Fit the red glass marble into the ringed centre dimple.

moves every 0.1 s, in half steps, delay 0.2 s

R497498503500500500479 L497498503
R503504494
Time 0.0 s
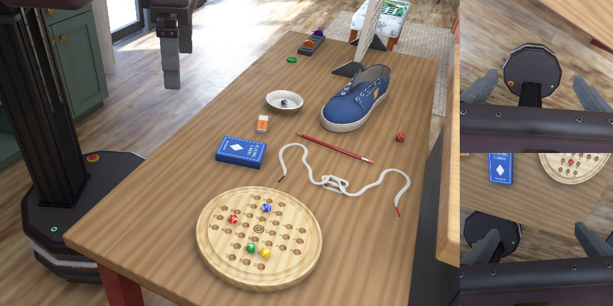C539 R482561374500600500493500400110e408486374 L480566486500600500493500400110e466479559

R512512483500500500460e518484513 L499500501
R525524468500500500463e532472525
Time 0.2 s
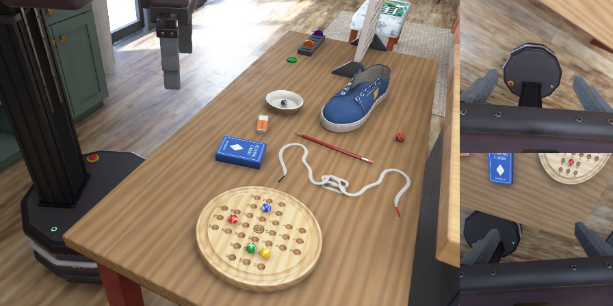C539 R482561374500600500493500400110e408486374 L480565486500600500493500400110e466479559

R538536453499500499460e551472532
R546544444499500499471e563488526
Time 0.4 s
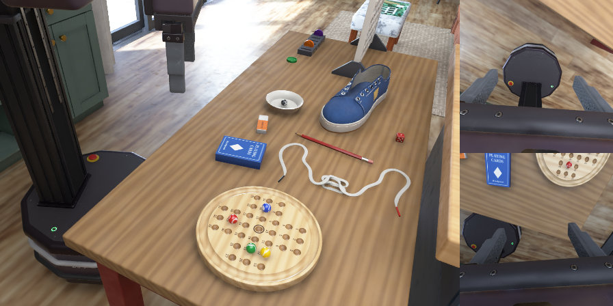C539 R484563371500600500493500400083e409485375 L480566486500600500493500400110e466479559

R549546438499500499464
R549552438
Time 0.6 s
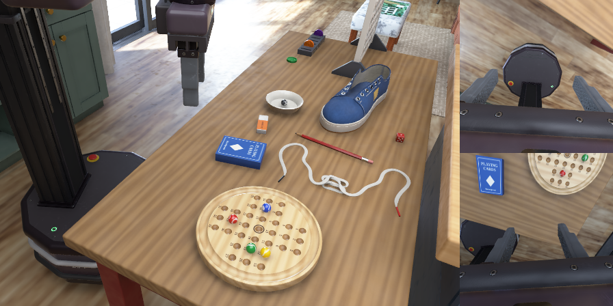C539 R487567367500600500493500400061e414481378 L480566486500600500493500400110e466479559

R544558442
R537564452 L497498503
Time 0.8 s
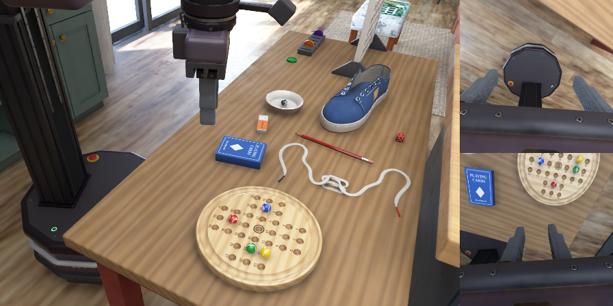C539 R494574358499600500493500400026e422482380 L480566486500600500493500400110e466479559

R530570464
R519564477
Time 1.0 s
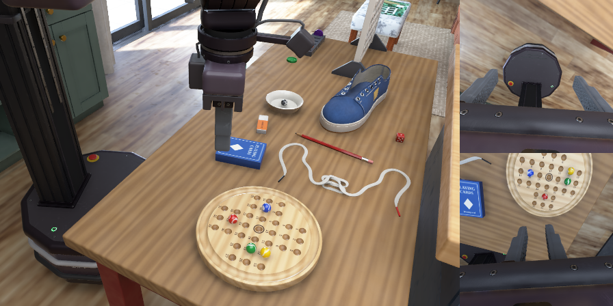C539 R499581352499600500493500400025e429486380 L480566486500600500493500400110e466479559

R507550490
R500530497
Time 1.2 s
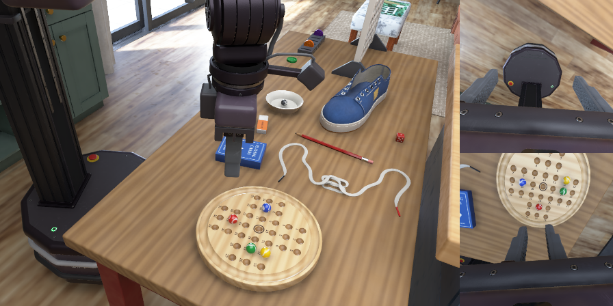C539 R502587349499600500493500400025e435491380 L480566486500600500493500400110e466479559

hold
R497498503
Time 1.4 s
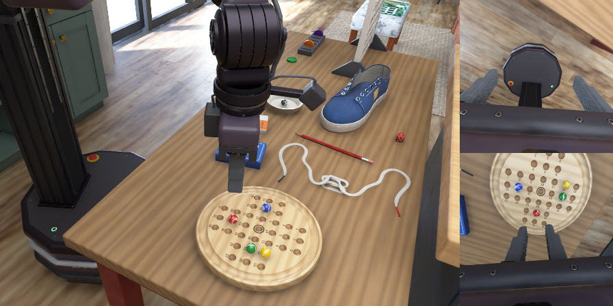C539 R503593347500600500493500400025e437495380 L480566486500600500493500400110e466479559

hold
hold
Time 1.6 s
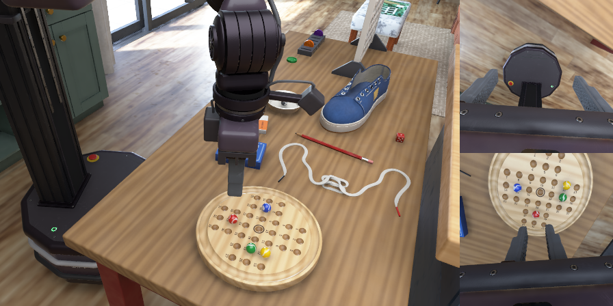C539 R503594347500600500493500400025e437496379 L480566486500600500493500400110e466479559

hold
hold
R496496504
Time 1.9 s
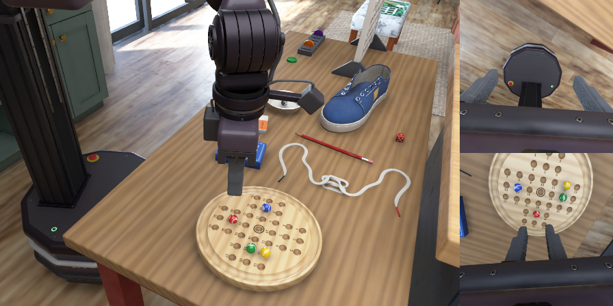C539 R503594347500600500493500400025e437496379 L480566486500600500493500400110e466479559

hold
hold
hold
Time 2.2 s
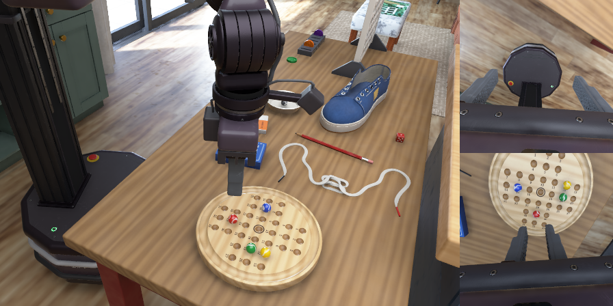C539 R503594347500600500493500400025e437496379 L480566486500600500493500400110e466479559

L499500501
R497508503e508514503 L499512501e502514496
R497526503e508532503 L497528503e500530497
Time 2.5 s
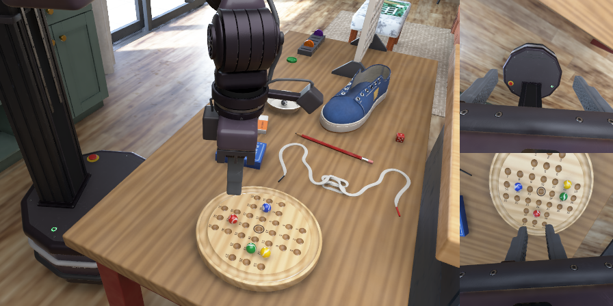C539 R503594347500600500493500400025e437496379 L480566486500600500493500400110e466479559

R499538501e508544503 L497538503e500542497
R499538501e508544503 L500538503e500542497
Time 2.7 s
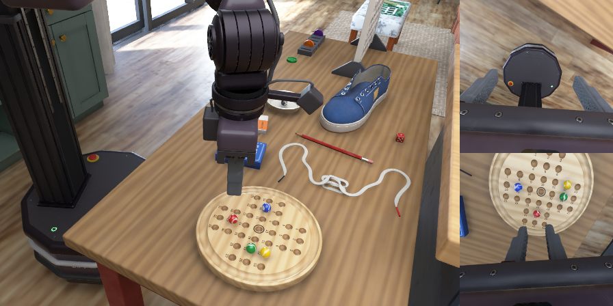C539 R503595347500600500493500400025e437496379 L480567486500600500493500400110e466480559

R497530503e506536503 L499530501e500534497
R497512503e506522503 L497514503e500518497
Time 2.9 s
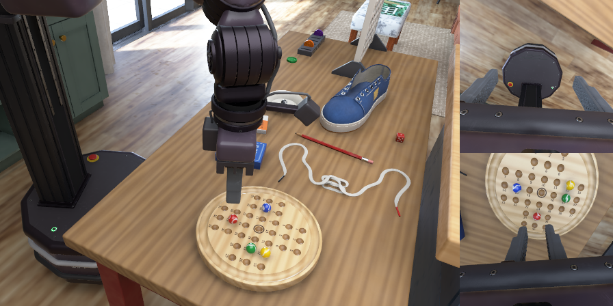C539 R503600347500600500493500400025e437501379 L480571486500600500493500400110e466484559

L497502503
hold
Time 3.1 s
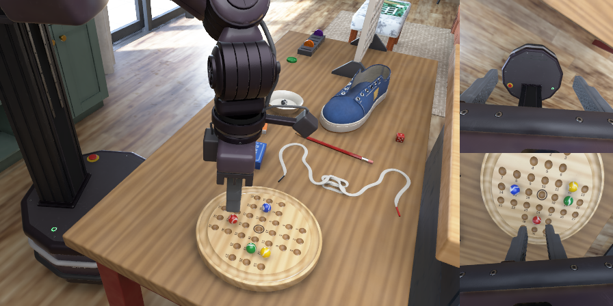C539 R503604347500600500493500400025e437505379 L480575486500600500493500400110e466488559

hold
hold
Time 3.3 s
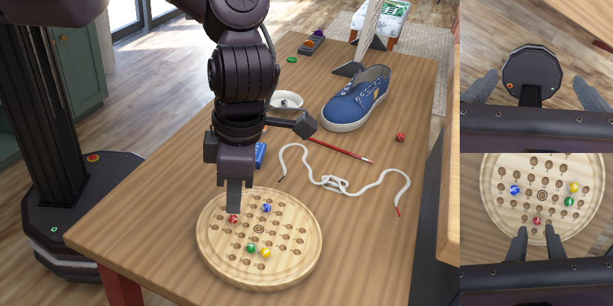C539 R503604347500600500493500400025e437505379 L480575486500600500493500400110e465489559

R499514501
R499528501
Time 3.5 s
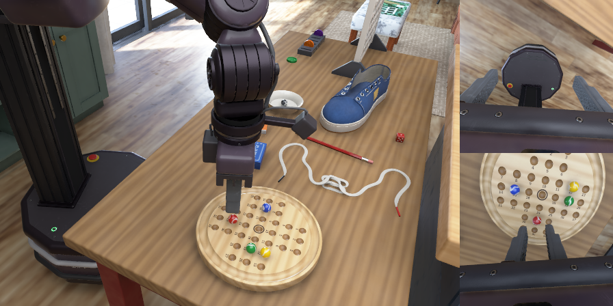C539 R503604347500600500493500400025e437505379 L480575486500600500493500400110e465489559

R499534499
R500532500
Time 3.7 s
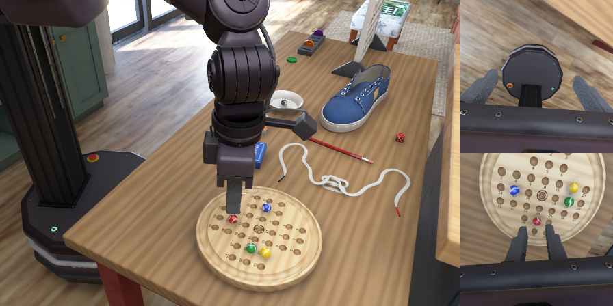C539 R503605347500600500493500400025e437506379 L480576486500600500493500400110e466489559

R497526503
R497516503
